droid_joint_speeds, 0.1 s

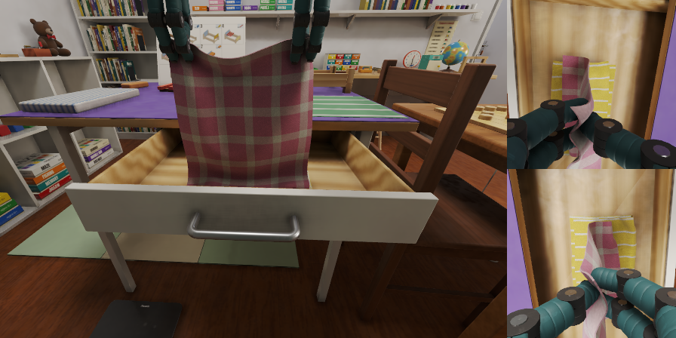R joints 122 47 -74 89 95 -93 -111, 550 -51 921, 9 0 -100, -100 0 -9, 0, tips 0 -2 145, 12 8 144, -12 5 147. L joints 139 60 -104 96 -70 75 60, 549 133 920, 8 1 -100, 100 1 8, 0, tips 0 -2 143, 12 -9 145, -12 -10 145. Torso joints 368. Base. Head 3 29. Camera 184 5 916, 88 4 -48, 5 -100 0

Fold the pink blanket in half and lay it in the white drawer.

[-0.07, -0.04, -0.04, -0.14, -0.07, 0.07, -0.12, 1.00, 0.000, 0.000, 0.000, 0.000, 0.000, 0.000, 0.000, 0.000, 0.000, 0.05, -0.13, -0.26, -0.18, 0.09, -0.20, -0.15, 1.00, 0.000, 0.000, 0.000, 0.000, 0.000, 0.000, 0.000, 0.000, 0.000, -0.001, 0.000, 0.000, 0.00, 0.00, 0.00]
